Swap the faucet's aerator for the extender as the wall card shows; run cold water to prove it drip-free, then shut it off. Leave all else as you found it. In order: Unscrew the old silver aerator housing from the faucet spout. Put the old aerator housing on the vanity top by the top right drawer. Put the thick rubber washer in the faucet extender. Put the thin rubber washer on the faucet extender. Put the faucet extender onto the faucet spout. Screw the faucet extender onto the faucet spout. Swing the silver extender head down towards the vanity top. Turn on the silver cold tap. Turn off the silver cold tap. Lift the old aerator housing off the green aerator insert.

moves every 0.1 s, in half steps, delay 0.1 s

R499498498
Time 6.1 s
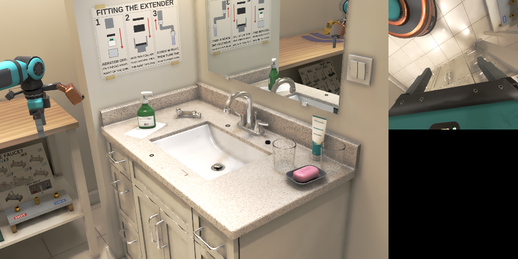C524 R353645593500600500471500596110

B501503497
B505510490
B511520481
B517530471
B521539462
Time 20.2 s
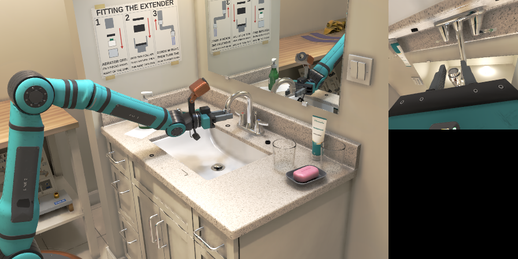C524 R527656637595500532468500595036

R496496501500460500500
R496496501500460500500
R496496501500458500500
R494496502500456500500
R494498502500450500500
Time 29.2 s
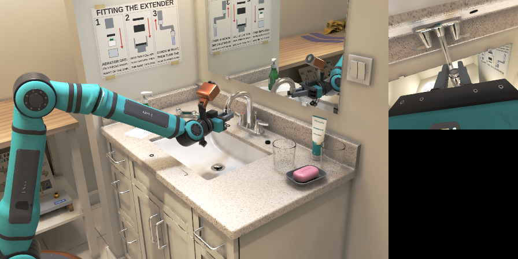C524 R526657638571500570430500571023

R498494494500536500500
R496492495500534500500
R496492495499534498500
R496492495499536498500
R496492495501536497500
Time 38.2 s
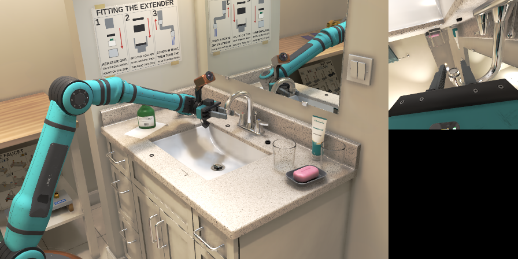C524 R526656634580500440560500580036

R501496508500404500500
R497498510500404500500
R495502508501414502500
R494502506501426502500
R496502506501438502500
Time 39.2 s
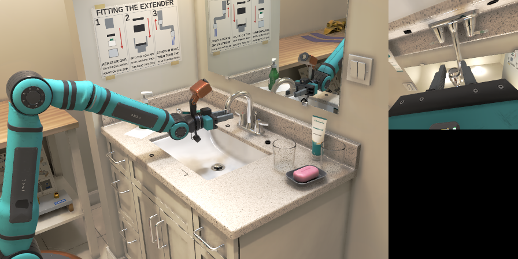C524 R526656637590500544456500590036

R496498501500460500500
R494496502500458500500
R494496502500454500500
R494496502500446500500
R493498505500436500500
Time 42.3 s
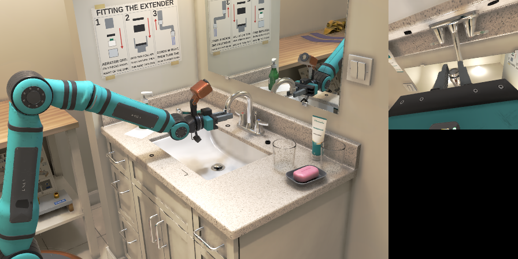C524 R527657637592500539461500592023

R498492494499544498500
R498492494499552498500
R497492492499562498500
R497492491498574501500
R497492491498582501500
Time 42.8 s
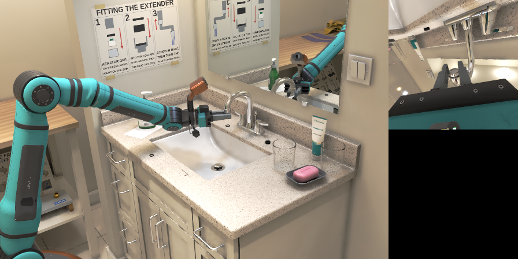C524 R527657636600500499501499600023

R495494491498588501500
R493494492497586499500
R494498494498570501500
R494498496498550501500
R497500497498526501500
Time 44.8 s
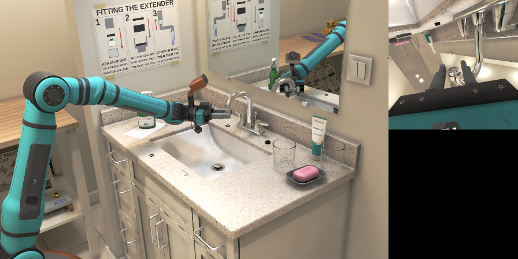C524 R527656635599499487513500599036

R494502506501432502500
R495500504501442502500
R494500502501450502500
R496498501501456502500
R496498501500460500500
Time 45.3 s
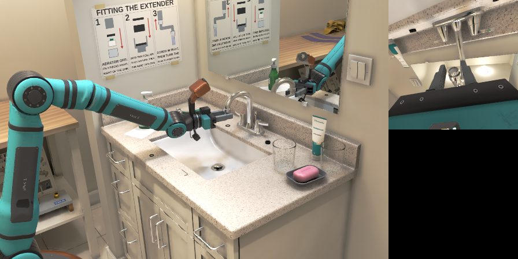C524 R526656637593500536464500593036

R496496501500460500500
R494496502500460500500
R494496502500458500500
R495496504500456500500
R495498504500450500500
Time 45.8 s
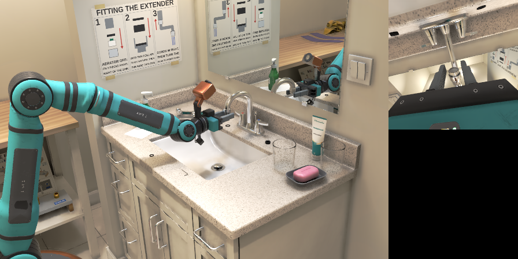C524 R526656638577500564436500577036

R494498502500442500500
R492498503500430500500
R491496503500418500500
R488498502500406500500
R489500498500410500500
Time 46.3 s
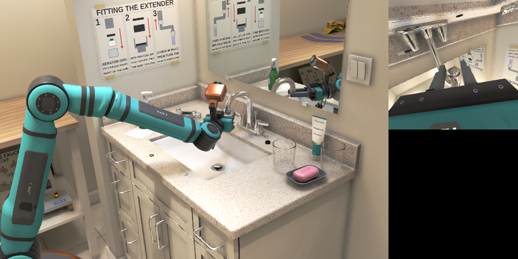C524 R525656639534500594406500534036

R490500495501424502500
R490496497503450501464
R493492498502474499500
hold
hold
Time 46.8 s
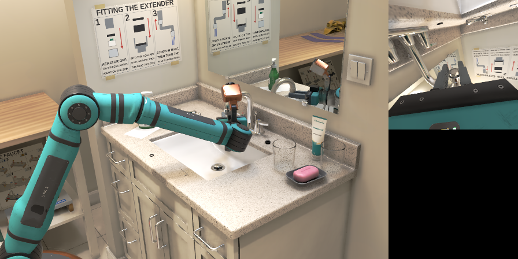C524 R523657639490501600400499490023

R497492499502506499500
R500492500502520499500
R502492499502542499500
R504490501501566497500
R506490498501580497500
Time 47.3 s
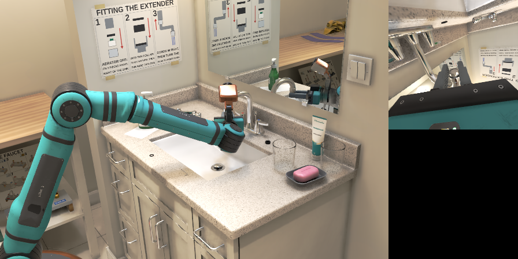C524 R524657639508500600400499508023

R506490498501584497500
R505492496502576499500
R502492495500566500500
R501492496499554498500
R501492496499546498500
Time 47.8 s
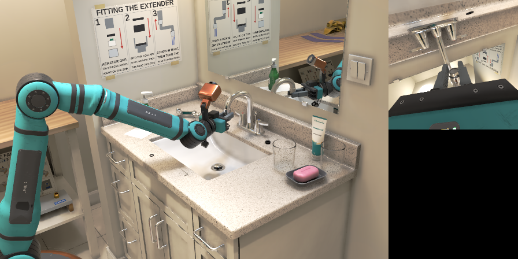C524 R526657638566500575425499566023

R499492496499540498500
R499492496500536500500
R499492496499534498500
R499492496499534498500
R499492496499534498500
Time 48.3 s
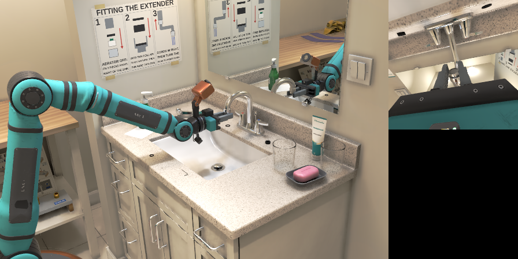C524 R526657637587500550450500587023

R499492496499536498500
R499492496499538498500
R498492494499542498500
R498492494499548498500
R498492494499556498500
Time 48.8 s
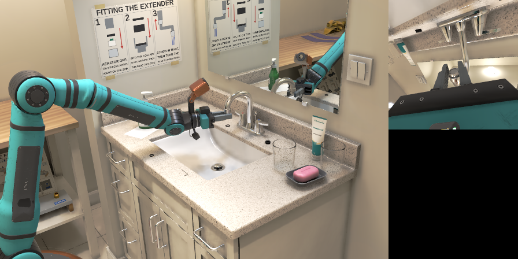C524 R527657636598500519481500598023

R497492492499566498500
R497492491499578498500
R497492491498586501500
R495494491498590501500
R495496491498578501500
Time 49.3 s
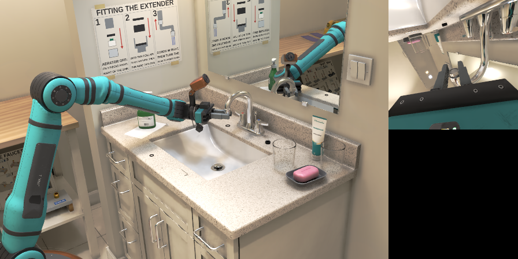C524 R526657634591501458542500591023

R494498494497560499500
R496498495498536501500
hold
hold
R497500499500502500500
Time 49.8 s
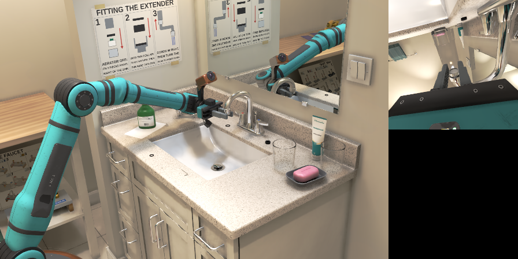C524 R526657633570500429571500570023

hold
hold
R497500499500500500513
hold
R497498499
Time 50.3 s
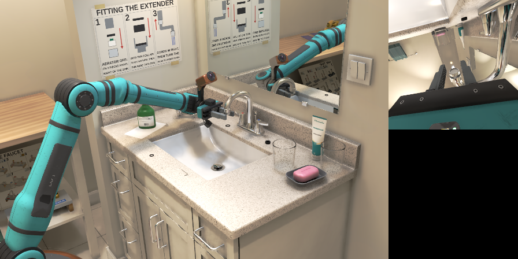C524 R526657633570500428572500570036

hold
R497496499500498500500
R498494501500482500500
R501492502500462500500
R503488501500434500500
R503492503500414500500
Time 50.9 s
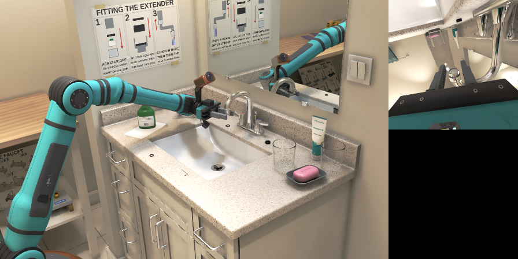C524 R526657634580500440560500580036

R500494506500404500500
R497498510501404502500
R495500510501414502500
R494502506501426502500
R494502506501438502500
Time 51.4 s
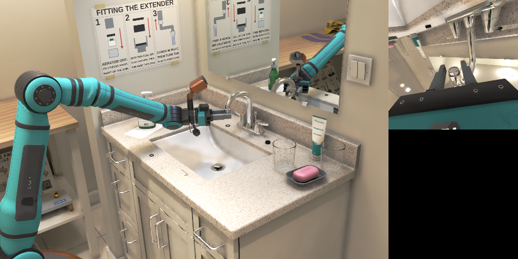C524 R527656636600499506494500600036

R495500504501446502500
R495498504501454502500
R496498501500458500500
R496496501500460500500
R496496501500460500500
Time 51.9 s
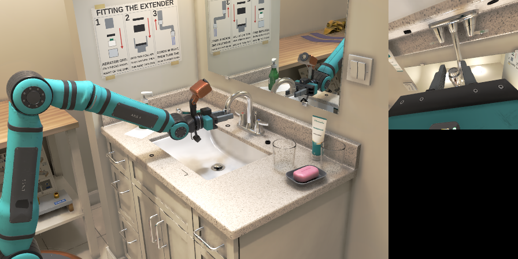C524 R526656637590500544456500590036

R494496502500460500500
R494498502500458500500
R494498502500452500500
R494496502500446500500
R492498503500436500500
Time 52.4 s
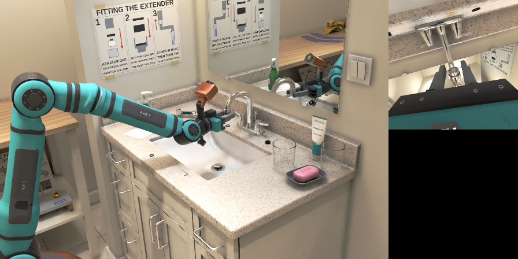C524 R526656638569500572428500569036

R491498503500426500500
R491498503500412500500
R488498502500406500500
R489500498501416502500
R490498495501434502464
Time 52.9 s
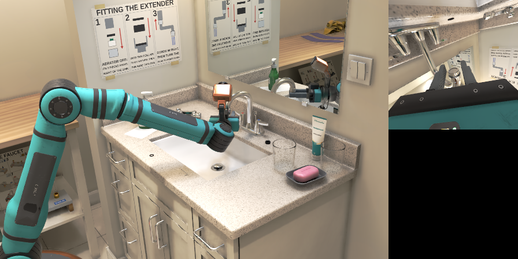C524 R524656639513501599401500513036

R492494496502460499500
hold
hold
R497494499502502499500
R499494498502514499500
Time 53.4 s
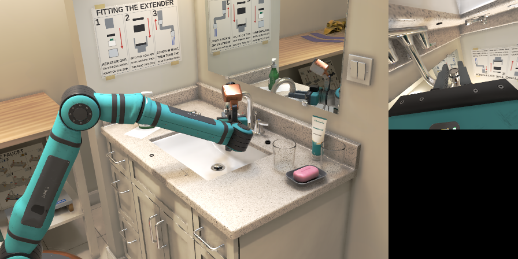C524 R523657639490501599401499490023

R500492500501530497500
R504492501501554497500
R506492500501574497500
R508492497501584497500
R505492496502582499500
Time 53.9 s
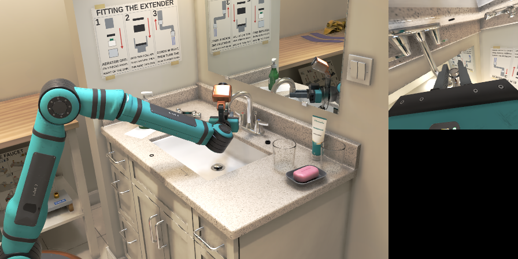C524 R525657639529500596404500529023

R502492495500572500500
R502492495500560500500
R501492496499550498500
R498494494499544498500
R499494496499538498500
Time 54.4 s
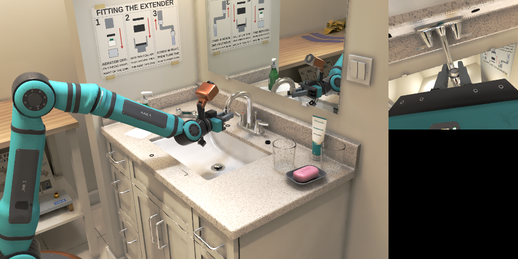C524 R526657638574500567433499574023

R499494496499534498500
R499494496499534498500
R499494496500534500500
R499492496500534500500
R499492496499536498500
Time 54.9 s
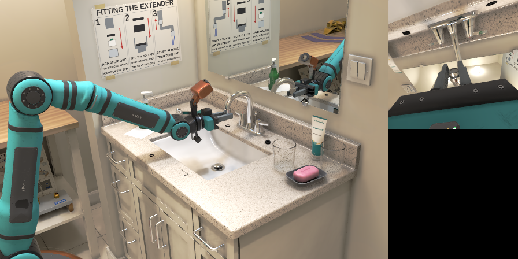C524 R527657637591500542458499591023

R498492494499540498500
R498492494499544498500
R498492494499552498500
R497492492499560498500
R497492492498574501500
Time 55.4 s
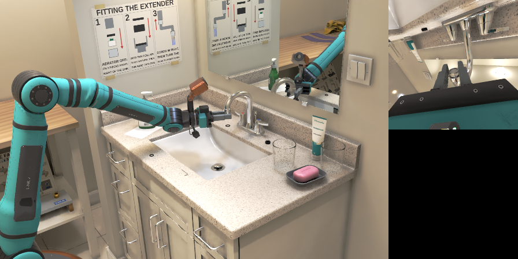C524 R527657636600500505495499600023

R497492491498582501500
R497494491498588501500
R495494491497586499500
R494496494498570501500
R494498496498550501500
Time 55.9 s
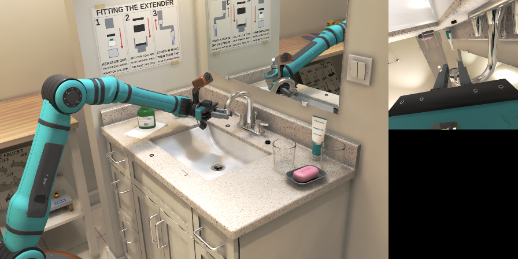C524 R526657634580500441559500580023

R497498497498526501500
hold
hold
hold
R497500499500500500513
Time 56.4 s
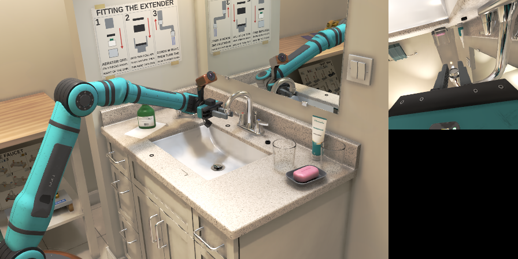C524 R526657633570500428572500570023

hold
R496498499
hold
R497494499500490500500
R502492499500472500500
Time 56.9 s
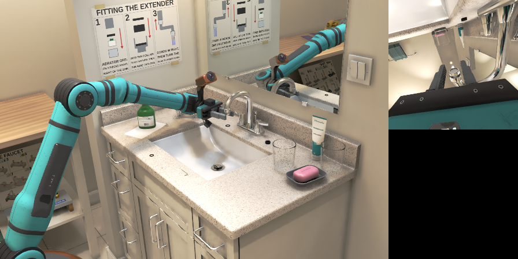C524 R526657634570500429571500570036

R503490501500446500500
R503490503500420500500
R502494506500406500500
R499496509500402500500
R495500510501408502500
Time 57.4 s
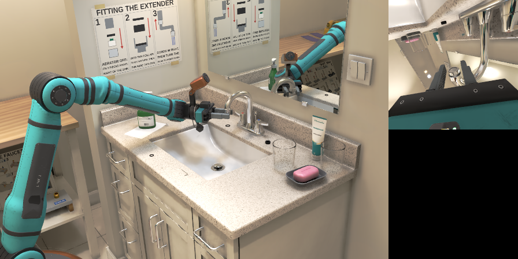C524 R527656635597499474526500597036

R495502508501420502500
R494502506501432502500
R496500506501442502500
R495498504501450502500
R494498502501456502500
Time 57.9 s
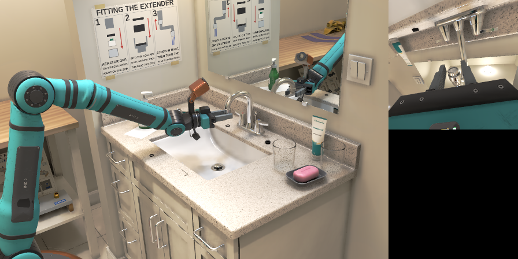C524 R527656637595499531469500595036

R494498502500458500500
R496496501500458500500
R496496501500458500500
R496496501500456500500
R494496502500452500500
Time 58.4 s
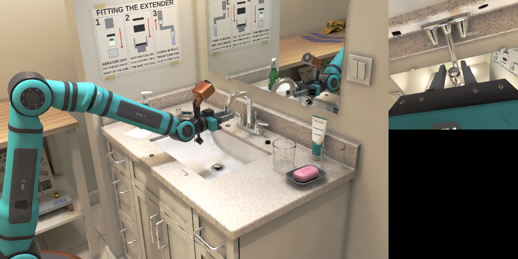C524 R526656637580500560440500580036

R492498503500444500500
R493498505500434500500
R491498505500422500500
R491498503501412502500
R487500500501402502500
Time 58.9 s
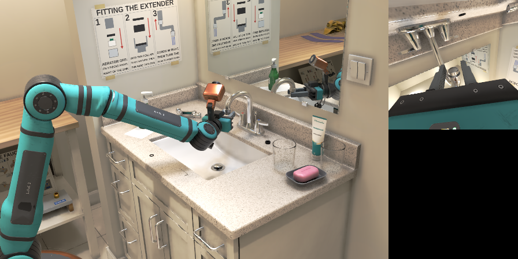C524 R525656639540500592408501540036

R487500498500402500500
R488498496500416500500
R490496495502440499464
R492492495502466499500
hold
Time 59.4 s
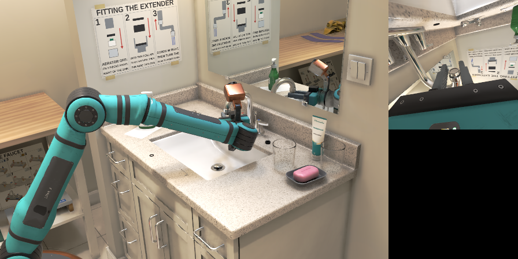C524 R523657639479501598402500479024

hold
R497494499502504499500
R499494498502518499500
R502492499502536499500
R504492501502562499500
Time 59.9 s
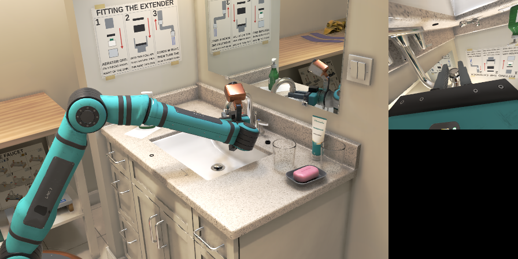C524 R523657639482501598402499482023

R506492500502580499500
R508492497501590497500
R507492495501586497500
R504492494499578498500
R502492493500566500500
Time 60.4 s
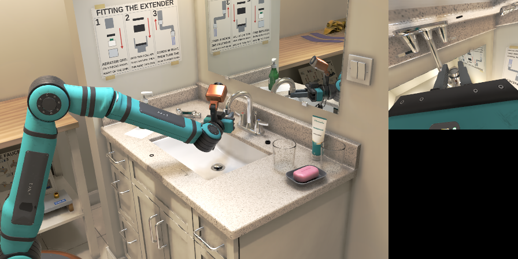C524 R525657639546500589411499546024

R500492494499556498500
R500492494499548498500
R498492494499542498500
R498492494500538500500
R496492495499536498500
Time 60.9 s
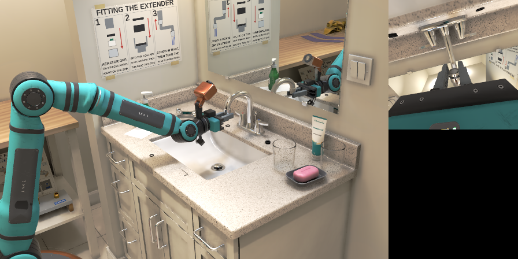C524 R526657638580501561439500580023

R496492495499534498500
R496492495499534498500
R496492495499534498500
R496492495499536498500
R496492495499540498500
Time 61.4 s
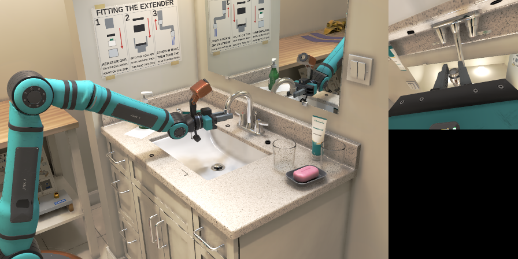C524 R527657637594500535465500594023

R495492493499546498500
R495492493499554498500
R495490493500566500500
R495490491500576500500
R495492491500584500500
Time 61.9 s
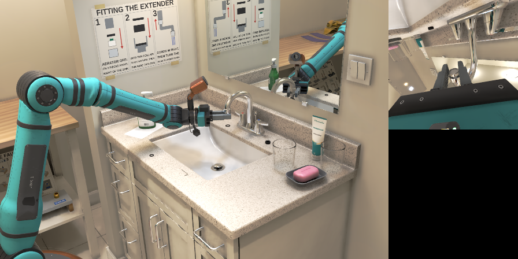C524 R527657635599501490510499599023

R495492491497588499500
R492494490497594499500
R488496491497588499500
R490500495498570501500
R490502497498548501500
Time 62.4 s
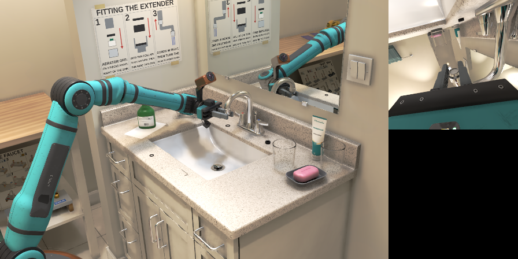C524 R526657633570500429571500570023

hold
hold
R496496499500502500500
hold
hold
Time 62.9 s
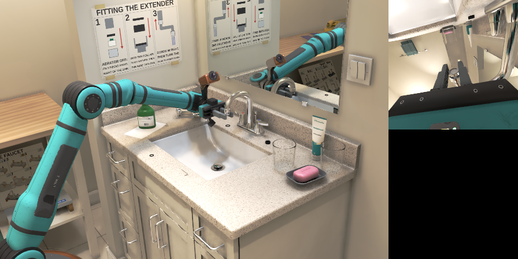C524 R525657633559500419581500559023

R497500499500498500500
R497502497500494500500
R492504495500484500500
R485504488500476500500
R474502480502466499500
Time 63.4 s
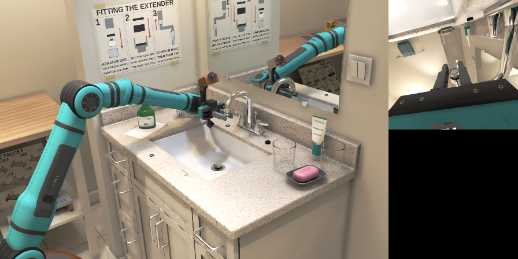C524 R525658633564500423577500564023

R464502471502460499500
R459494457502456499500
R461486444500456500500
R466474425501458502500
R474464410501460502500
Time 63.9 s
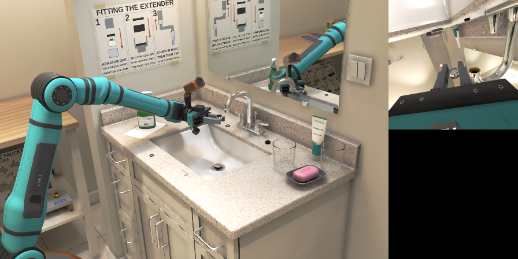C524 R517658624585499447553500585023

R478456397503462501500
R482456392502462499500
R481462388500460500500
R480470386499460498500
R478478387499460498500
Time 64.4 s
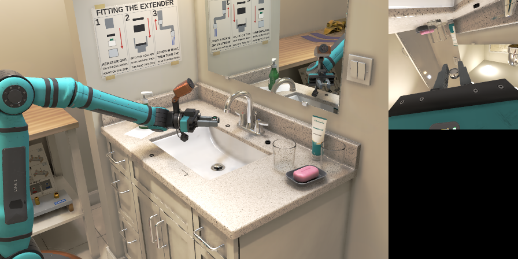C524 R513649599597499477523500597023

R477486391500462500500
R476494400500466500500
R477502408501470502500
R481506420501474502500
R483508425500476500500
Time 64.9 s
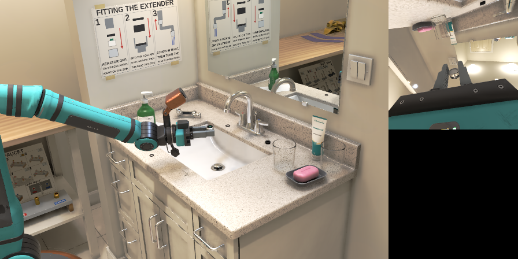C524 R508648576600499506494500600023

R484506433500478500500
R485508435498480501500
R488508436498480501500
R487510435500478500500
R485516429499476498500
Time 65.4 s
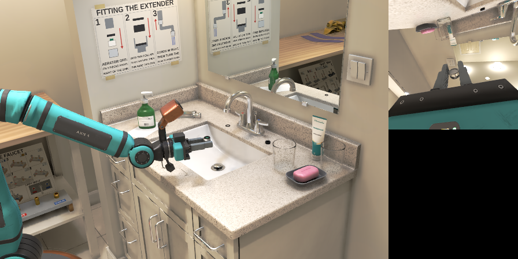C524 R505650560597499523477500597023

R485526423499474498500
R482538415500472500500
R480548409498468501500
R479552414491468499500
R481552424482470498500
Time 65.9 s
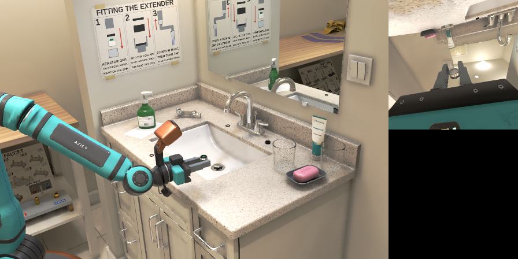C524 R500658540589499545455501589023

R487546447469476490500
R495538468453482483500
R503530486442488474500
R508526497433492469500
R510524503432494465500
